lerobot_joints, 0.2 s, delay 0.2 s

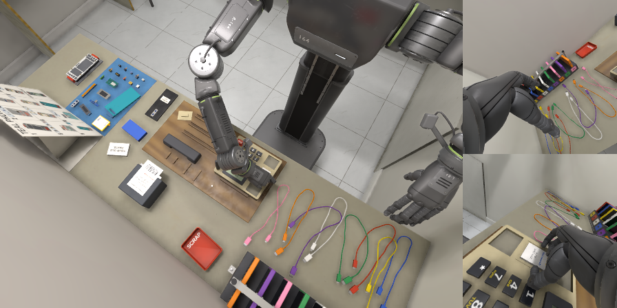R joints 67 15 -103 66 119 -47 -55, 455 42 864, -25 0 -97, -2 100 1, 27, tips 12 11 91, 14 65 92, 5 37 59, -8 34 52, -18 33 47. L joints 129 89 -109 131 79 -77 43, 424 333 1207, 0 0 -100, -100 0 0, 81, tips 13 10 103, 18 -89 104, 3 -90 105, -11 -90 102, -24 -88 86. Torso joints 831. Base. Camera 711 111 1738, -28 -23 -93, -58 81 -3
{"right_j1.pos": 66.6, "right_j2.pos": 14.6, "right_j3.pos": -102.6, "right_j4.pos": 65.8, "right_j5.pos": 119.5, "right_j6.pos": -46.7, "right_j7.pos": -55.1, "right_grip.pos": 33, "right_thumb_x.pos": 12.3, "right_thumb_y.pos": 11.3, "right_thumb_z.pos": 90.9, "right_index_x.pos": 13.7, "right_index_y.pos": 64.6, "right_index_z.pos": 91.7, "right_middle_x.pos": 5.4, "right_middle_y.pos": 36.6, "right_middle_z.pos": 58.5, "right_ring_x.pos": -8.3, "right_ring_y.pos": 33.8, "right_ring_z.pos": 51.8, "right_little_x.pos": -18.2, "right_little_y.pos": 33.3, "right_little_z.pos": 47.0, "left_j1.pos": 129.1, "left_j2.pos": 88.8, "left_j3.pos": -108.9, "left_j4.pos": 130.9, "left_j5.pos": 78.9, "left_j6.pos": -77.4, "left_j7.pos": 43.3, "left_grip.pos": 100, "left_thumb_x.pos": 12.6, "left_thumb_y.pos": 10.4, "left_thumb_z.pos": 103.3, "left_index_x.pos": 17.7, "left_index_y.pos": -89.1, "left_index_z.pos": 104.2, "left_middle_x.pos": 3.4, "left_middle_y.pos": -89.5, "left_middle_z.pos": 105.2, "left_ring_x.pos": -10.5, "left_ring_y.pos": -90.1, "left_ring_z.pos": 102.1, "left_little_x.pos": -23.7, "left_little_y.pos": -87.9, "left_little_z.pos": 85.7, "t1.pos": 830.8, "forward.pos": 0.0, "left.pos": 0.0, "turn_left.pos": 0.0}

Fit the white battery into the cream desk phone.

{"right_j1.pos": 74.2, "right_j2.pos": 19.0, "right_j3.pos": -111.7, "right_j4.pos": 82.3, "right_j5.pos": 104.4, "right_j6.pos": -29.7, "right_j7.pos": -41.4, "right_grip.pos": 11, "right_thumb_x.pos": 14.5, "right_thumb_y.pos": 23.7, "right_thumb_z.pos": 90.9, "right_index_x.pos": 14.7, "right_index_y.pos": 52.7, "right_index_z.pos": 91.7, "right_middle_x.pos": 5.4, "right_middle_y.pos": 36.7, "right_middle_z.pos": 62.3, "right_ring_x.pos": -7.9, "right_ring_y.pos": 33.4, "right_ring_z.pos": 55.2, "right_little_x.pos": -18.2, "right_little_y.pos": 33.0, "right_little_z.pos": 50.5, "left_j1.pos": 129.1, "left_j2.pos": 88.9, "left_j3.pos": -108.9, "left_j4.pos": 130.8, "left_j5.pos": 78.9, "left_j6.pos": -77.4, "left_j7.pos": 43.2, "left_grip.pos": 100, "left_thumb_x.pos": 12.6, "left_thumb_y.pos": 10.4, "left_thumb_z.pos": 103.3, "left_index_x.pos": 17.7, "left_index_y.pos": -89.1, "left_index_z.pos": 104.2, "left_middle_x.pos": 3.4, "left_middle_y.pos": -89.5, "left_middle_z.pos": 105.2, "left_ring_x.pos": -10.5, "left_ring_y.pos": -90.1, "left_ring_z.pos": 102.1, "left_little_x.pos": -23.7, "left_little_y.pos": -87.9, "left_little_z.pos": 85.7, "t1.pos": 830.6, "forward.pos": -0.1, "left.pos": -0.2, "turn_left.pos": 0.0}
